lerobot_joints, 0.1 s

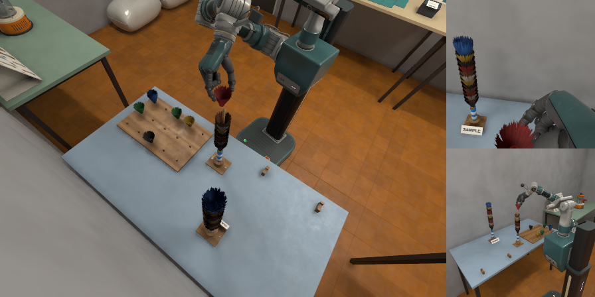R joints 120 27 -76 82 -91 83 -106, 576 26 446, 4 45 -89, 100 -9 -1, 32, tips 15 14 125, 15 79 125, 6 43 69, -10 41 62, -22 40 56. Torso joints 505. Base. Camera 904 332 898, -38 -32 -87, -72 69 6
{"j1.pos": 119.7, "j2.pos": 27.3, "j3.pos": -75.9, "j4.pos": 82.0, "j5.pos": -90.8, "j6.pos": 83.0, "j7.pos": -106.3, "grip.pos": 33, "thumb_x.pos": 15.0, "thumb_y.pos": 14.4, "thumb_z.pos": 124.6, "index_x.pos": 15.0, "index_y.pos": 78.8, "index_z.pos": 125.3, "middle_x.pos": 6.2, "middle_y.pos": 43.5, "middle_z.pos": 69.4, "ring_x.pos": -9.6, "ring_y.pos": 41.0, "ring_z.pos": 61.8, "little_x.pos": -21.7, "little_y.pos": 40.2, "little_z.pos": 55.7, "t1.pos": 504.5, "forward.pos": 0.0, "left.pos": 0.0, "turn_left.pos": 0.0}

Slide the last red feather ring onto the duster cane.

{"j1.pos": 119.6, "j2.pos": 25.8, "j3.pos": -76.2, "j4.pos": 81.7, "j5.pos": -91.5, "j6.pos": 82.5, "j7.pos": -105.0, "grip.pos": 17, "thumb_x.pos": 15.4, "thumb_y.pos": 17.9, "thumb_z.pos": 124.5, "index_x.pos": 15.4, "index_y.pos": 75.4, "index_z.pos": 125.0, "middle_x.pos": 6.2, "middle_y.pos": 43.5, "middle_z.pos": 69.3, "ring_x.pos": -9.7, "ring_y.pos": 40.6, "ring_z.pos": 61.9, "little_x.pos": -21.4, "little_y.pos": 39.7, "little_z.pos": 56.0, "t1.pos": 504.5, "forward.pos": -0.1, "left.pos": 0.1, "turn_left.pos": 0.0}
